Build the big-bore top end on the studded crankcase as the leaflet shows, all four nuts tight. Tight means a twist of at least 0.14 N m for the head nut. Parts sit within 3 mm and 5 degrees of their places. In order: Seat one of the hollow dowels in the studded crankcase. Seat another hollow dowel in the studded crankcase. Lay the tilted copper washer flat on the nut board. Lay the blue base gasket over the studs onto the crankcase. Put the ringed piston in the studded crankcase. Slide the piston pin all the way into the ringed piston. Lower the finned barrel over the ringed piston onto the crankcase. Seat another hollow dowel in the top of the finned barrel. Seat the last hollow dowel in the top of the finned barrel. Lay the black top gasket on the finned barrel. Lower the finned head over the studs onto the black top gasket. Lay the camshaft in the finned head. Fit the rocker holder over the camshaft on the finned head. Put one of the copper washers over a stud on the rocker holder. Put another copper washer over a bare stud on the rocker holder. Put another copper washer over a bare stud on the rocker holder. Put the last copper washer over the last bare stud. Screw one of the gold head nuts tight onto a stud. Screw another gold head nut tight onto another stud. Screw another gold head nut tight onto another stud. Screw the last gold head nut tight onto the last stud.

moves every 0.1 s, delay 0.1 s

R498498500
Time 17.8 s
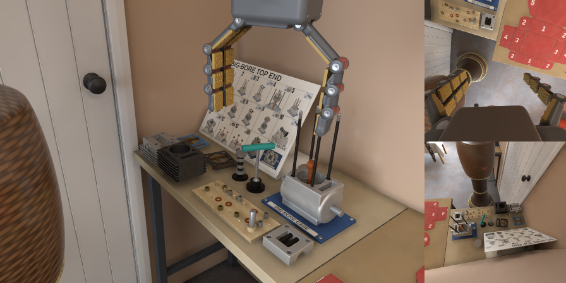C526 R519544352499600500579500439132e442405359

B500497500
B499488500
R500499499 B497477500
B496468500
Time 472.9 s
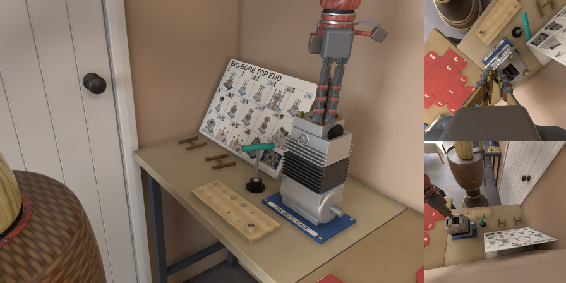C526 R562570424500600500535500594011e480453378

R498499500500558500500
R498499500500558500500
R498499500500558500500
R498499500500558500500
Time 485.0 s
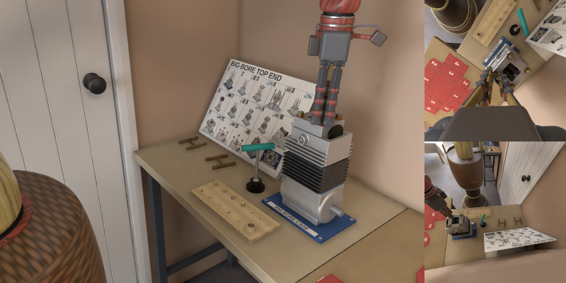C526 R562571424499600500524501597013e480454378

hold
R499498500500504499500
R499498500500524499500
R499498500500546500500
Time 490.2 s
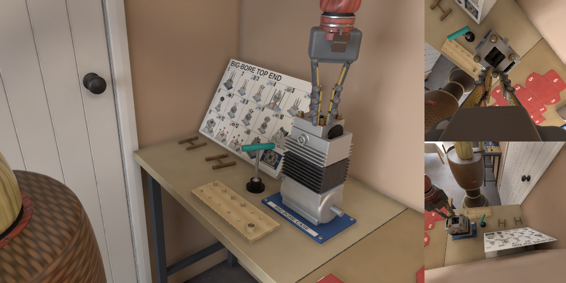C526 R562571424499600500600501494018e480454378

R498498500501442500500
R499498500501443500500
R499498499500443499500
R498499499500446499489
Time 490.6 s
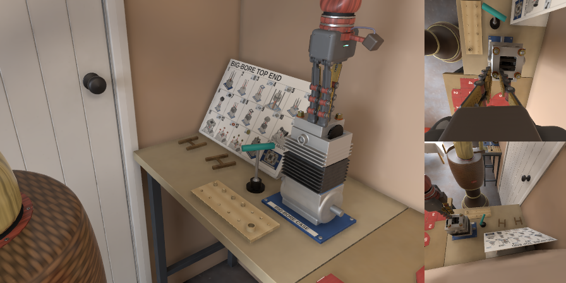C526 R562571424499600500569501572018e480454378

R498498500500466500500
R498498500500488500500
hold
hold
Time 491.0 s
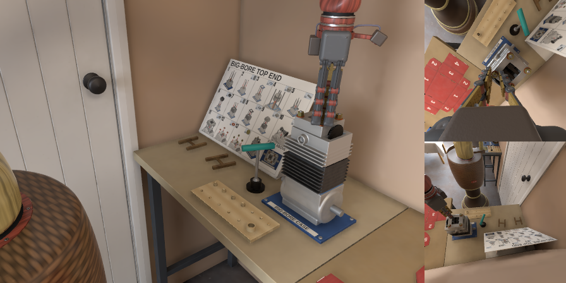C526 R562571424499600500524501597017e480454379

hold
hold
hold
hold
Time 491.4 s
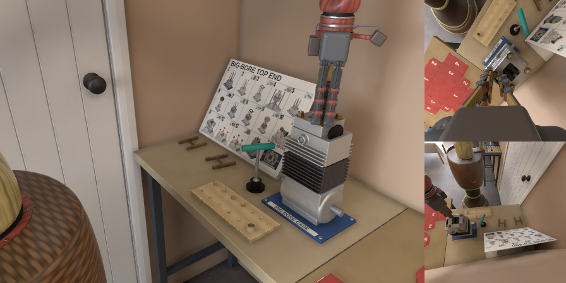C526 R562571424499600500524501597012e480454379

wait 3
R498497500
hold
hold
R498497500500524500500
R498497500500548500500
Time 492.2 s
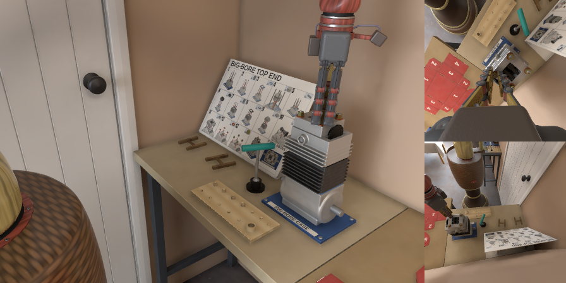C526 R562571424499600500528500596012e480453378

R498497500500557500500
R498497500500558500500
R498497499500558500500
R498497499500558500500
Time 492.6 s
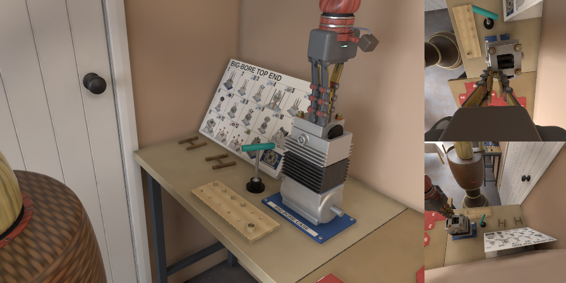C526 R562571424500600500591500542012e480453378

R498497499500557501500
R497497499500557501500
R497497499500558500500
R497497499500558500500
